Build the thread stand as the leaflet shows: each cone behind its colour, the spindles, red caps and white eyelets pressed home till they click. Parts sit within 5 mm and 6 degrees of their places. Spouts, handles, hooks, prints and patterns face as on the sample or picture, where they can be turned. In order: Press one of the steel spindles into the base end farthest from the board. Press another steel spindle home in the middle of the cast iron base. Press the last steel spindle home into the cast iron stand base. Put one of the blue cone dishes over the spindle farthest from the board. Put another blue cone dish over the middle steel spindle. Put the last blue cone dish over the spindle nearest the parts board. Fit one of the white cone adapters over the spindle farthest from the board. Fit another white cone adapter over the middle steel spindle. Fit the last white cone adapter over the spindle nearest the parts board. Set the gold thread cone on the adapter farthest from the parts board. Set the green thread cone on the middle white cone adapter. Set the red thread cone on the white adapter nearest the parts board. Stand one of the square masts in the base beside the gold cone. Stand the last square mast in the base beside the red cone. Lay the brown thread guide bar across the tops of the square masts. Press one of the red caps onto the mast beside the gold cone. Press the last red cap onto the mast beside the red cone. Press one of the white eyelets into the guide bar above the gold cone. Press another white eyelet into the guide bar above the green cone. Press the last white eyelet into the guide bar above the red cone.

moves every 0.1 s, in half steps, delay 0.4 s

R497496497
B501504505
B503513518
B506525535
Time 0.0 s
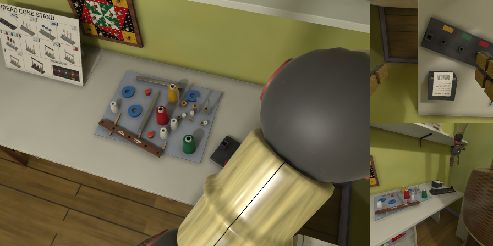C561 R578699332500600500403500523132e525555281

B509536550
B510544561
B511549567
B511549567
B510545561
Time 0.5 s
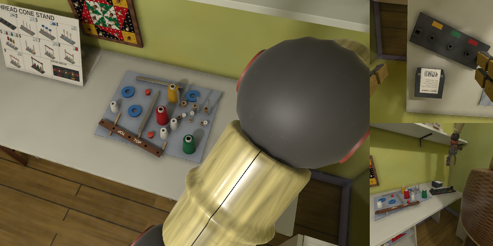C561 R569699338499600500402499518132e518555285

R508498494 B508537550
B505526536
B503513519
hold
hold
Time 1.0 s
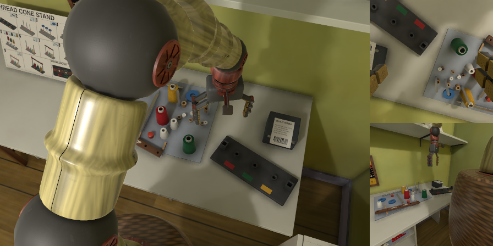C561 R513699366500600499400500492132e482554300

hold
hold
hold
hold
hold
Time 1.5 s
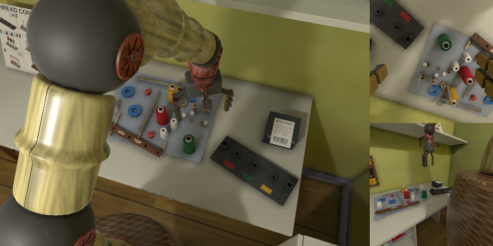C561 R504699369500600499401500488132e472555304

hold
R504508509500496500460
R504522524500490500460
R504540543500484500460
R509550557500480500500
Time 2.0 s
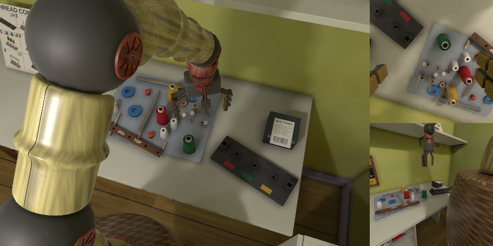C561 R503699370500600499401500488132e472555304

R511558563502476499500
R512562566504474499500
R512564566502474499460
R512562568502474499460
R511562570504474499460
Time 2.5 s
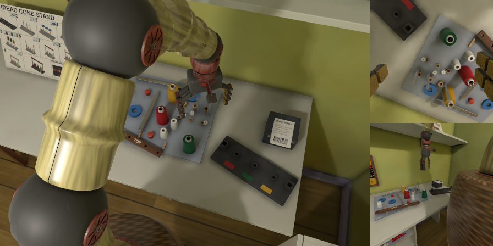C561 R506709380499600498403499475129e475562314

R512562568504474499460
R511558563502476499460
R511550557502478499460
R508538544502482499460
R504524528502488499466
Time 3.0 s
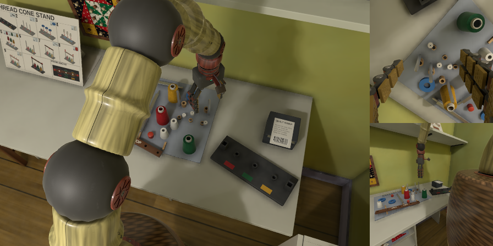C561 R509727399500600499412499452087e481579331

R501508513504494501500
hold
hold
R501496498501500498500
hold
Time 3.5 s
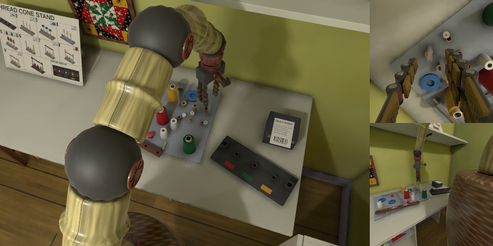C561 R512739412500600499421499439041e484594342

hold
hold
hold
R497494495
R495492495
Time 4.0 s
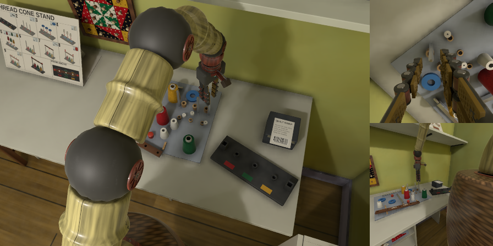C561 R512739412500600500421500438030e484595343

hold
R497494497
hold
hold
R502512501
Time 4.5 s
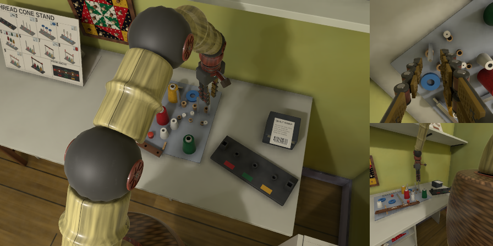C561 R512739411500600500421500438030e484594342

R503530503
R502542501498500499500
R500542500
R498534499
R497522495
R497508495
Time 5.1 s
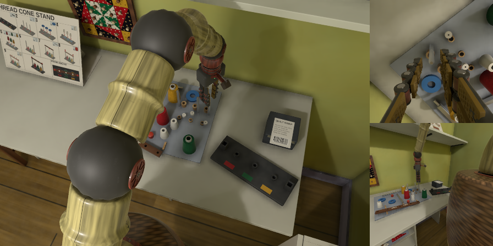C561 R512742412500600500421500438030e484597344

hold
hold
R499496498500500500470
hold
hold
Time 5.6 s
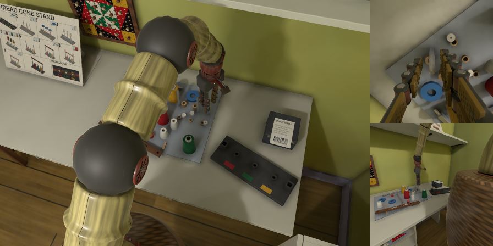C561 R512751412500600499421499438030e485603346

hold
hold
hold
hold
hold
hold
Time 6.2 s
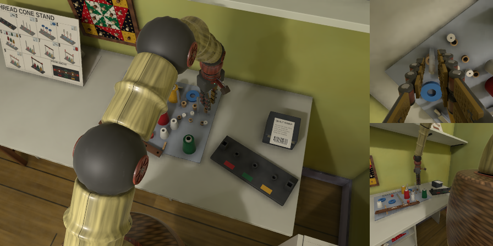C561 R512751412500600499421499438017e485603346

hold
R499492498
R499478498
R499460498
R505448489500504500500
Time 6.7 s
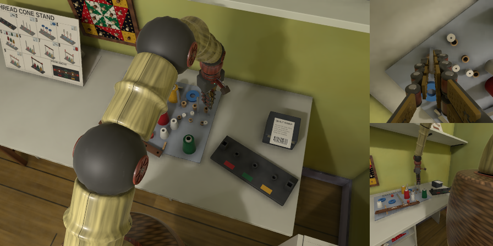C561 R512751412500600499421499438007e485603346

R515446475500512500500
R535458452500522500500
R550474433500530500500
R557488423500536500500
R557492423500536500500
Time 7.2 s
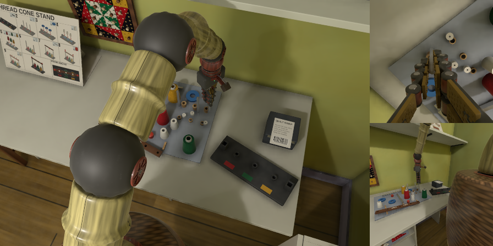C561 R512746412500600499421500439006e485598344

R557492423500536500500
R555492422498536499500
R555492422498536499500
R557492423499536498500
R557492423501538498500
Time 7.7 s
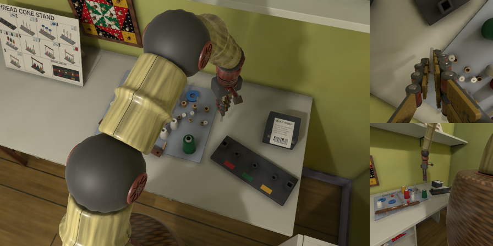C561 R526739395500600500407500463006e492590334

R557494423500538500500
R557492423498536499500
R557492423498536499500
R555492422498536499500
R557492423501536498500
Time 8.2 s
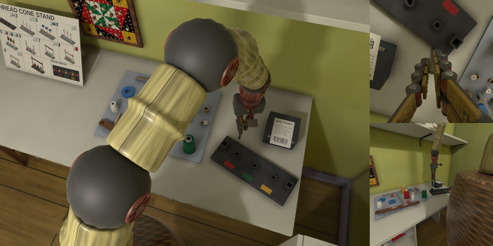C561 R541738375500600500400500497006e501585323

R557492423501536498500
R554494426500536500500
R545504436498536499500
R535516450498532499500
R519526468498524499500
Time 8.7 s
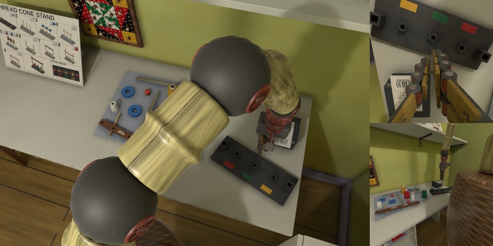C561 R557737354500600500405500530006e510583312

R508524486501516498500
R502512494501508498500
hold
hold
R498506501498500499500
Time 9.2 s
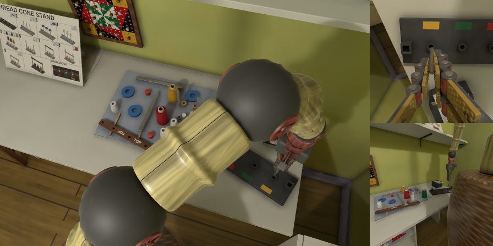C561 R568740340499600500418499557006e518585304

R497516503
R497518503
R499512502
R499510498
R497508497
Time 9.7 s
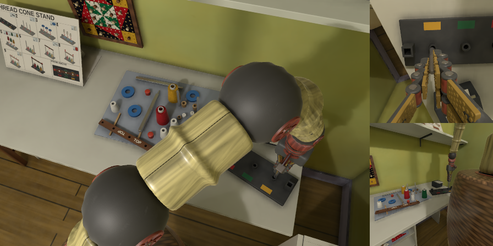C561 R569743339500600500420500560006e519587305

R497510497
R499512498
R499512498
R499514498
R499520498
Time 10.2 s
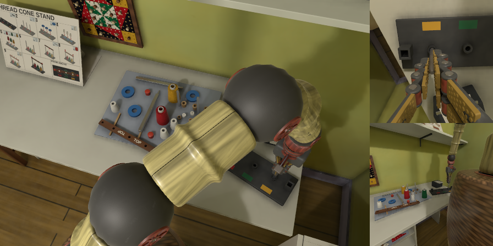C561 R569747340500600499420501560006e521590307

R499526498
hold
hold
R497510497
R497494497
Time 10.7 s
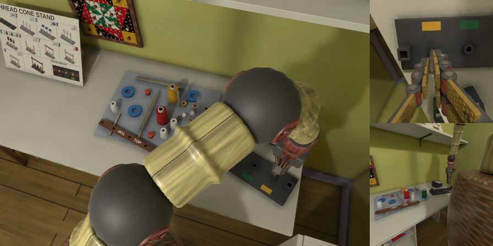C561 R569749340500600499420501560006e522592307

R497492497
R497490497
hold
hold
R499494498500500500524
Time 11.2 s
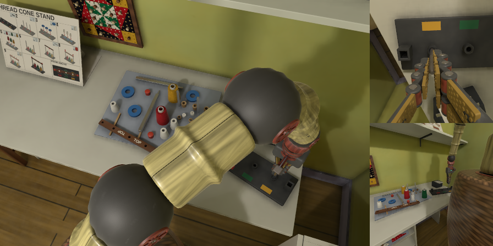C561 R569749340500600499420501560006e521592307

R499496498
hold
hold
hold
hold
R496496499
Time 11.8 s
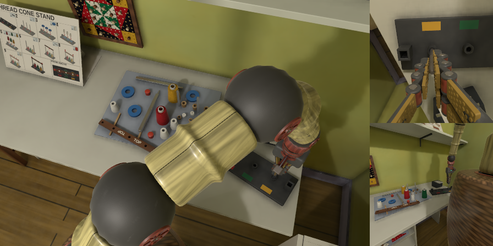C561 R569749340500600499420501560006e521591307

R497490497
R499474498
R499456498
R491436502
R477428508
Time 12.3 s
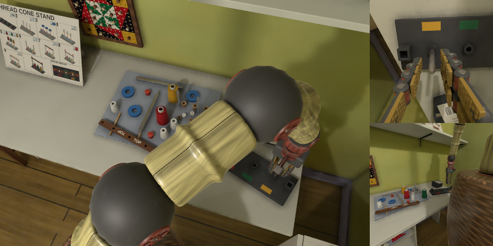C561 R568749340500600499420501560030e521591307

R451442526500496500500
R423470543500492500500
R412490554500490500500
R413494558499490502500
R414496561501490502500
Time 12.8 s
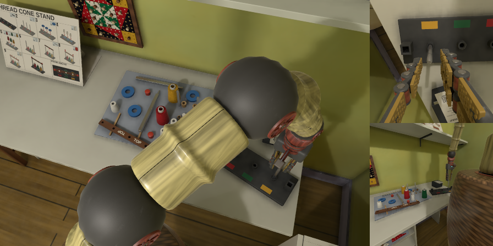C561 R567739341500600499420501560030e516582305

R416498561501492502500
R419496564502492501500
R422496569502490501500
R425496574501490502500
R428496577501490502500
